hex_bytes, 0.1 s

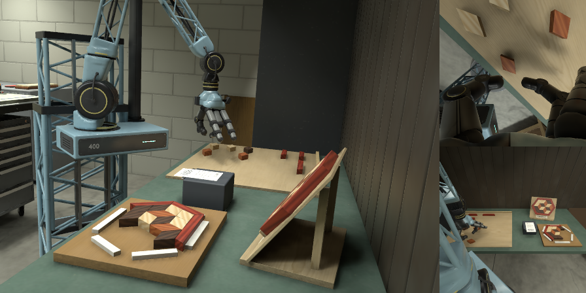R -30 273 1443, 0 100 -2, 57 -1 -82, 33, tips 0 -29 158, 30 125 157, 0 27 160, -30 125 157. Base. Camera 361, 1 21 98, 100 -6 0

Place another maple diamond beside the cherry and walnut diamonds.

9037378237F5802733C90800800800800800800800800800800800800800800800
